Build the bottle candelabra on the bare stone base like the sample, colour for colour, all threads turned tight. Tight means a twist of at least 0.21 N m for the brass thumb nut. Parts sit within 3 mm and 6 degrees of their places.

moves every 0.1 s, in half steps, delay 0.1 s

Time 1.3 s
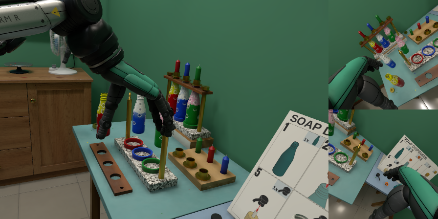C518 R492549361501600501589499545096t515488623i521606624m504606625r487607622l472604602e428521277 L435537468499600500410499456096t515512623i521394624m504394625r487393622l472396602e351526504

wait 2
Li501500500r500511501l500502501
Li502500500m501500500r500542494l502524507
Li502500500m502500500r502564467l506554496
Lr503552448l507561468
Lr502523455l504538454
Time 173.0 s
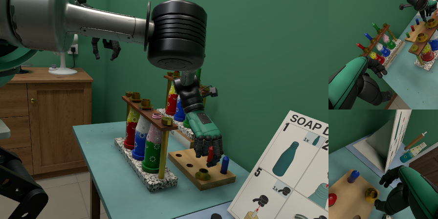C518 R539591415500600500557500418038t515520624i524573625m506574625r490540566l478539559e507508361 L446536498501600501400501493039t515480625i524426625m506426625r490459566l478461559e337489499

R503540497500502498500
R502538500
R500532498
R500522500
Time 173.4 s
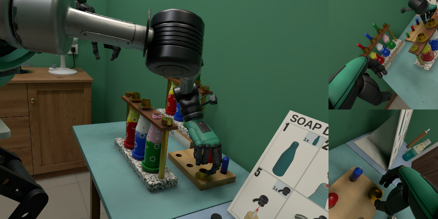C518 R539599415501600500556499417038t515520624i524573625m506574625r490540566l478539559e506512363 L446536498501600501400501493039t515480625i524426625m506426625r490459566l478461559e337489499

hold
R500502500
hold
hold
Rt500506500i500496500m500494500
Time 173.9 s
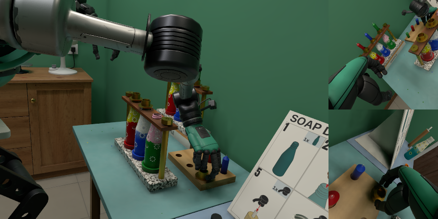C518 R539601415501600500556499417038t515520624i524573625m506574625r490540566l478539559e506513364 L446536498501600501400501493039t515480625i524426625m506426625r490459566l478461559e337489499

Rt500511500i500490500m500489500
Rt500511500i500490500m500489500
Rt500503499i500499500m500499499
Rt501507497i499499499m500498498r500500498l501500498
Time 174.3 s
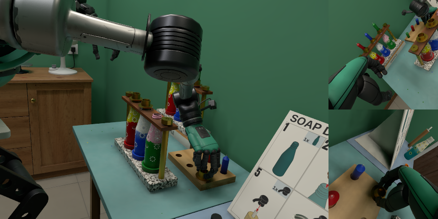C518 R539601415501600500556499417023t515527625i524565625m506565626r490540566l478539559e506513364 L446536498501600501400501493039t515480625i524426625m506426625r490459566l478461559e337489499

Rt501513496i499497499m500496498r500500497
R500492500t501513497i499494499m500494498l501500497
R500478500t501511497r500500497
R500456500500496500500t501511497i499493498m500493497r500500497l501500498e505472486
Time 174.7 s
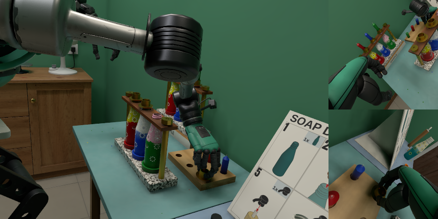C518 R539599415501600500556499417021t515530624i523566625m506566625r490540563l479539557e506512363 L446536498501600501400501493039t515480625i524426625m506426625r490459566l478461559e337489499

R498436500500488500500m500493498l500500498e507460480
R494418499500480500500r500500497l500500498
R487408499500472502500
R482404500500466500500t500512497r500501497l500501498
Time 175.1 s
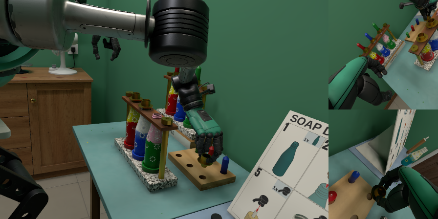C518 R538583415501600500567500426021t515530624i523566625m506565625r490540560l479540554e507503356 L446536498501600501400501493039t515480625i524426625m506426625r490459566l478461559e337489499

R474404502498464500500
R468410504498464500500e498458459
R460418506500464500500r500501498l500501498e496458466
R452424506500464500500
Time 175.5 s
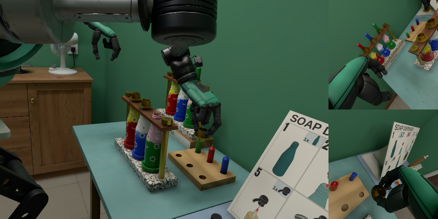C518 R532564416501600500584499446021t515529624i523565625m506565625r490541557l478541552e507494347 L446536498501600501400501493039t515480625i524426625m506426625r490459566l478461559e337489499

R446428507498464500500
R440436507498464500500r499502499
R432438509500464500500
R430444509500466502500
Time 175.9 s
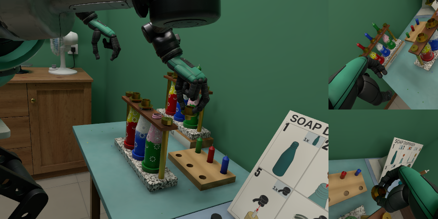C518 R519550418502600500595499470021t515529624i523565625m506565625r490543556l478541551e506490341 L446536498501600501400501493039t515480625i524426625m506426625r490459566l478461559e337489499

R430454509498470500500
R438472507498476500500
R446492507500480500500e498488507
R460514506500484502500
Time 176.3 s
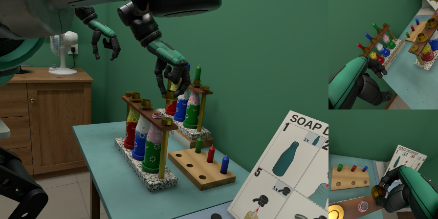C518 R506544419502600500599498488021t515529624i523565625m506565625r490543556l478541551e505487341 L446536498501600501400501493039t515480625i524426625m506426625r490459566l478461559e337489499

R476530504500486502500
R490528500500490502500
R496514499
hold
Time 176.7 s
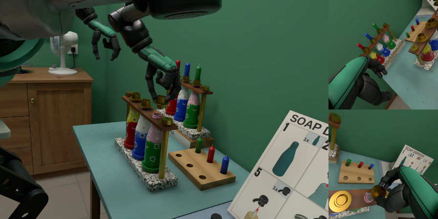C518 R503549420501600500600499495021t515529624i523565625m506565625r490543556l478541551e506488341 L446536498501600501400501493039t515480625i524426625m506426625r490459566l478461559e337489499

R500500500
hold
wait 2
R498502500500500498500
R495506503501500496500
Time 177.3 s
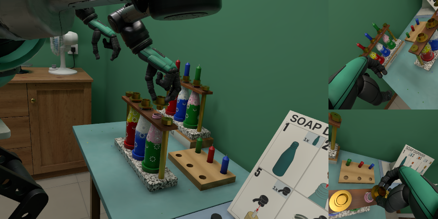C518 R503549420501600500600499495021t515529624i523565625m506565625r490543556l478541551e506488341 L446536498501600501400501493039t515480625i524426625m506426625r490459566l478461559e337489499

R493508504502500493500
R493508504502500493500
R493510504501500494500
R493510504501500496500
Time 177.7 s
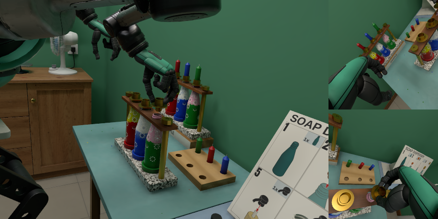C518 R502551421506600501600494495021t515529624i523565625m506565625r490543556l478541551e506489344 L446536498501600501400501493039t515480625i524426625m506426625r490459566l478461559e337489499

R497510503501500498500
R498510500
R500510500
R500510500
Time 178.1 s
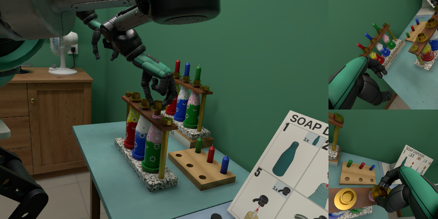C518 R501553421507600502600493495021t515529624i523565625m506565625r490543556l478541551e506490345 L446536498501600501400501493039t515480625i524426625m506426625r490459566l478461559e337489499

R500510500
R500510500
R500512500
R500512500
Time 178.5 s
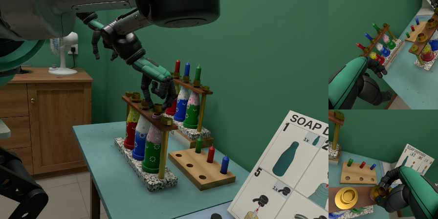C518 R501556422507600502600493495021t515529624i523565625m506565625r490543556l478541551e507491346 L446536498501600501400501493039t515480625i524426625m506426625r490459566l478461559e337489499

R500510498
R500508498
R500506500
hold
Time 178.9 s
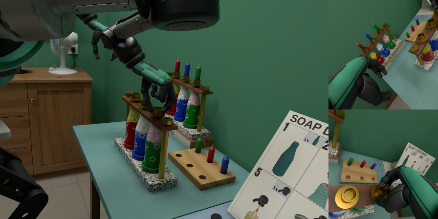C518 R501557421507600502600493495021t515529624i523565625m506565625r490543556l478541551e507491346 L446536498501600501400501493039t515480625i524426625m506426625r490459566l478461559e337489499

R500498500
hold
hold
hold
hold
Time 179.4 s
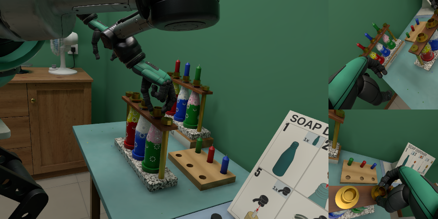C518 R501557421507600502600493495021t515529624i523565625m506565625r490543556l478541551e507491346 L446536498501600501400501493039t515480625i524426625m506426625r490459566l478461559e337489499

hold
Rt500507498i500497499m500496499
R500498500t500501500i500499500m500499500
Rt500499500i500501500m500501500
R500496500t500499500i500502500m500502500
R500496500t500498500i500502500m500502500
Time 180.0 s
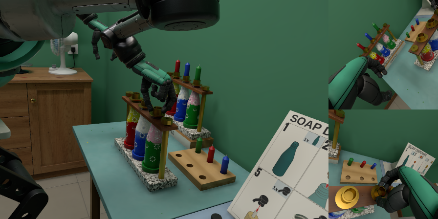C518 R501557421507600502600493495024t515528624i524566625m506566625r490543556l478541551e507491346 L446536498501600501400501493039t515480625i524426625m506426625r490459566l478461559e337489499

R500492500t500498500i500503500m500503500
R500478500t500494500i500506500m500506500r500498502l500499501
R502462500500498500500i500504500r500499504l500499503
R509454502500492500500i500503500r500498507l501497504
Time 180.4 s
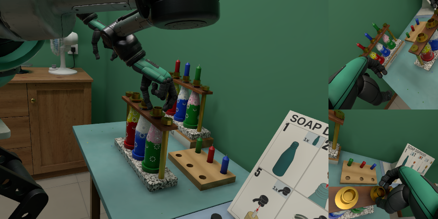C518 R501554421507600502600493495032t514524624i524571625m506571625r490542557l478541551e506490345 L446536498501600501400501493039t515480625i524426625m506426625r490459566l478461559e337489499

R518456506498488500500t500498500l501499505
R532468513499486502500r500500504
R548482521500484502500r500500502l500500503
R564500527500478502500r500500502e497502480
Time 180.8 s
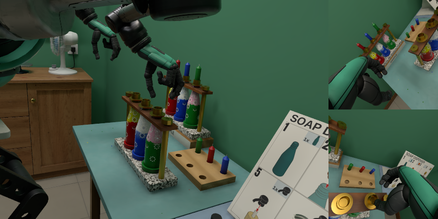C518 R506546423506600502600494504037t514521624i524573625m506573625r490541563l478539557e506489340 L446536498501600501400501493039t515480625i524426625m506426625r490459566l478461559e337489499

R575516529499474502500l500500502
R584530533499468502500r500500502l501500502
R591542535499466502500
R589548534500466502500r500499501
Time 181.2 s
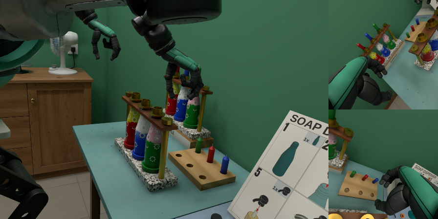C518 R522550430504600502597496524037t514521624i524573625m506573625r490541565l478539559e506492338 L446536498501600501400501493039t515480625i524426625m506426625r490459566l478461559e337489499

R582550531500466502500e503516505
R571554528500468502500e504514516
R562558526500470502500
R551562522500472500500
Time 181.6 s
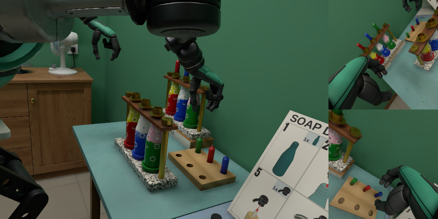C518 R539560436501600501589498546037t514521624i524573625m506573625r490540566l479539560e507495340 L446536498501600501400501493039t515480625i524426625m506426625r490459566l478461559e337489499

R544566518498474500500
R534570512498476500500
R525572508500480502500
R514566505500484500500e502522518
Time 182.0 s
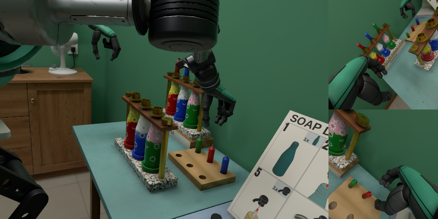C518 R547574439500600500579500561037t514521624i524573625m506573625r490540566l479539560e507500345 L446536498501600501400501493039t515480625i524426625m506426625r490459566l478461559e337489499

R505552503500486500500e502516516
R500530502e500508508
hold
hold
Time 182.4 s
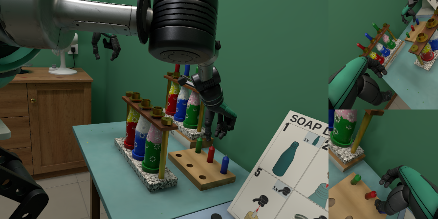C518 R549583440500600500574500567037t514521624i524573625m506573625r490540566l479539560e508502347 L446536498501600501400501493039t515480625i524426625m506426625r490459566l478461559e337489499

hold
R502518501t501502500i500499500m500498500
R505538503t501503499
R502554501t501508499i500497500m500496499r500500498l500501498
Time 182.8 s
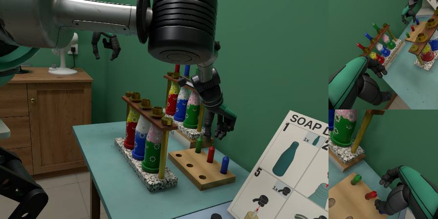C518 R549586440500600500574500567036t515522624i524572625m506572625r490540566l479539560e508504349 L446536498501600501400501493039t515480625i524426625m506426625r490459566l478461559e337489499

R502554500t500500501i500501500m500499500r501500500l500501500
R500544500t500504500i500499500m500497499r500500499l500500499
R500528500t500497501m500501501r500500501l500499501
R500514500t500498500m500501500
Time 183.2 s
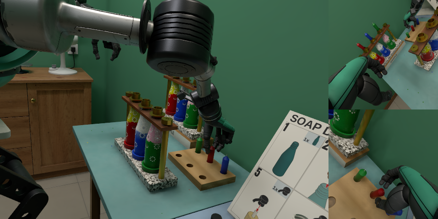C518 R549596440500600500574500567030t515526624i524572625m506569625r490540565l479539559e507509351 L446536498501600501400501493039t515480625i524426625m506426625r490459566l478461559e337489499

hold
hold
hold
Rt500503500i500499500m500498500
Rt500509500i500493500m500492500
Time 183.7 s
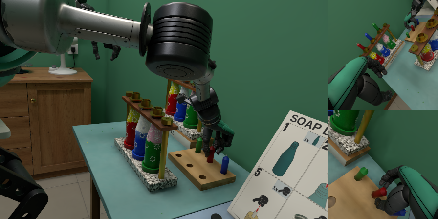C518 R549597440500600500574500567032t515523624i524570625m506571625r490540566l478539560e507509352 L446536498501600501400501493039t515480625i524426625m506426625r490459566l478461559e337489499

Rt500512500i500490500m500489500
Rt500510500i500489500m500489500
Rt500503499i500499500m500499500
Rt501507497i499499499m500499498r500501498l501501498
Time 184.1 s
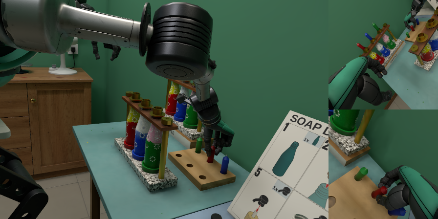C518 R549597440500600500574500567014t515532625i524562625m506561626r490540566l478539560e507509352 L446536498501600501400501493039t515480625i524426625m506426625r490459566l478461559e337489499

Rt501512495i499498498m500497497r500500497
Rt501511497i499495499m500495498l501501497
R500496500i499494498r500500497
R500484500t501508498r500500497l500500498
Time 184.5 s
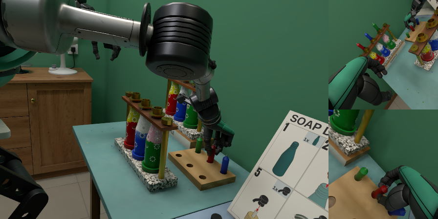C518 R549597440500600500574500567013t515534624i523563625m506562625r490540563l479540557e507509351 L446536498501600501400501493039t515480625i524426625m506426625r490459566l478461559e337489499

R498468500t501509497i499494498m499494498r500500497l500500498
R494448499t501510497r500500497l500500498e502474485
R488434501e502466481
R474426504m500496499r500501497l500501498e500464482
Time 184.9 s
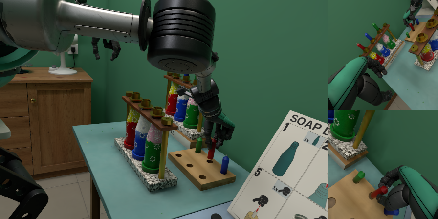C518 R548587440500600500574500567013t515534624i523563625m506560624r490540560l479540554e508504348 L446536498500600501400501493039t515480625i524426625m506426625r490459566l478461559e337489499

R459422510
R441422512
R427426514m500496498r500501498l500501498
R418426518
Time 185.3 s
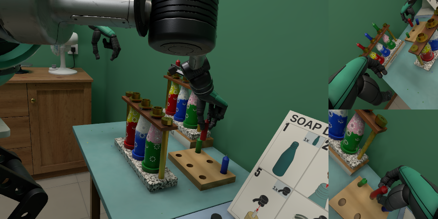C518 R537571443500600500574500567013t515534624i523563625m506561625r490541557l478541552e507498344 L446536498501600501400501493039t515480625i524426625m506426625r490459566l478461559e337489499

R413428522
R409432523r499502499e499466511
R406434521
R404436522
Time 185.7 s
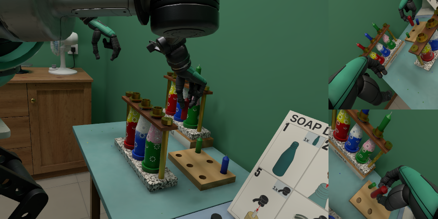C518 R518557447500600500574500567013t515534624i523563625m506561625r490543556l478542551e507492346 L446536498500600501400500493039t515480625i524426625m506426625r490459566l478461559e337490499

R405434524
R404436522
R406438521e490458542
R410444520498500500500
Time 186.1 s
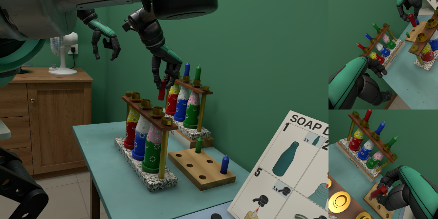C518 R501545451500600500574500567013t515534624i523563625m506561625r490543556l478542551e506488351 L446536498501600501400501493039t515480625i524426625m506426625r490459566l478461559e337489499

R418456518
R437482513
R461502510
R483510504
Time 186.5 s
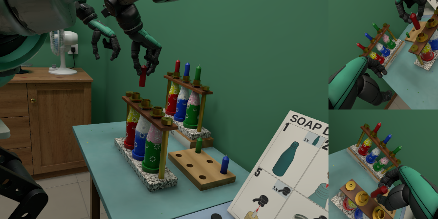C518 R485539455500600499574500567013t515534624i523563625m506561625r490543556l478542551e504481361 L446536498501600501400501493039t515480625i524426625m506426625r490459566l478461559e337489499

R494504501
Rt500510497
hold
hold
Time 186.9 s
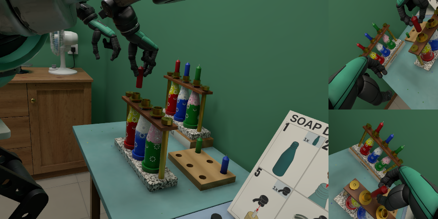C518 R484539455500600499574501567013t515534624i523563625m506561625r490543556l478542551e504481362 L446536498501600501400501493039t515480625i524426625m506426625r490459566l478461559e337489499

R498502500502500500500
R496506499504500499500
R493508498503500497500
R493506498505500497500
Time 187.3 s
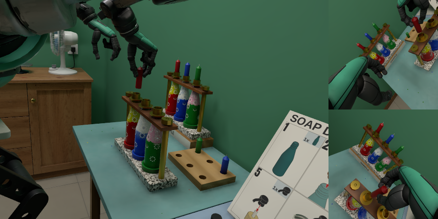C518 R484540455501600501574499567013t514534624i523563625m506561625r490543556l478542551e504482361 L446536498501600501400501493039t515480625i524426625m506426625r490459566l478461559e337489499

R494506499505500497500
R494506499503500497500
R494508499503500497500
R494508499503500497500
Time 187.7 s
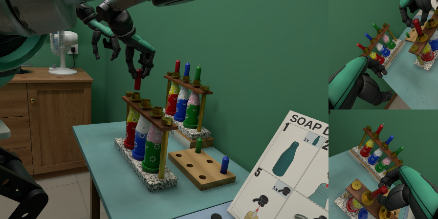C518 R482542455503600504574495567013t514534624i523563625m506561625r490543556l478542551e504482362 L446536498501600501400501493039t515480625i524426625m506426625r490459566l478461559e337489499

R496508499
R498508499
R500510498
R500510500
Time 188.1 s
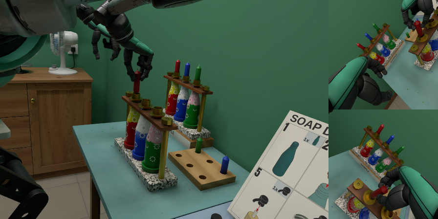C518 R482544455504600505574494567013t514534624i523563625m506561625r490543556l478542551e504483362 L446536498501600501400501493039t515480625i524426625m506426625r490459566l478461559e337489499

R500508500
R500508500
R500510500
R500510500
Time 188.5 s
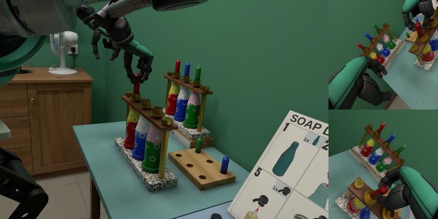C518 R482546455504600505574494567013t514534624i523563625m506561625r490543556l478542551e504484362 L446536498501600501400501493039t515480625i524426625m506426625r490459566l478461559e337489499

R500510498
R500510498e500498500
R500510500
R500506500
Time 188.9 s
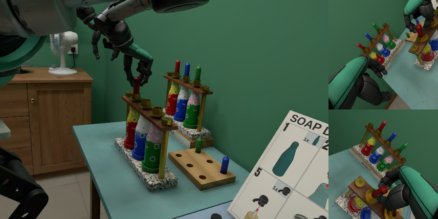C518 R482548455504600505574494567013t514534624i523563625m506561625r490543556l478542551e504484363 L446536498501600501400501493039t515480625i524426625m506426625r490459566l478461559e337489499

R500504500
R500502500
hold
hold
R500498498t501507498i500495499m500497499
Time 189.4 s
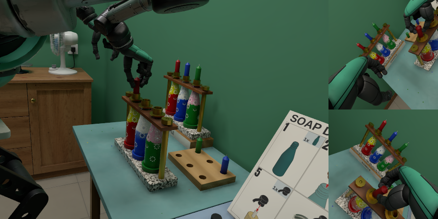C518 R482549455504600505574494567013t514534624i523562625m506561625r490543556l478542551e504485363 L446536498501600501400501493039t515480625i524426625m506426625r490459566l478461559e337489499

Rt500502500i500498500m500499500
R500496500t500499500i500501500m500501500
Rt500499500i499502500m500501500
R500496500t500499500i500503500m500502500
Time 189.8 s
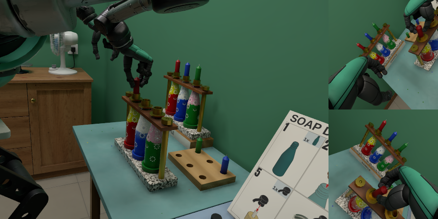C518 R482548455504600505574494567016t514532624i524564625m506562625r490543556l478542551e504484363 L446536498501600501400501493039t515480625i524426625m506426625r490459566l478461559e337489499

R500492500t500498500i500503500m500503500
R500476500t500493500i500506500m500506500r500499501l500499501
R500460500t501492500m500507500r500499502l500500503
R501446498r500498506l500499503
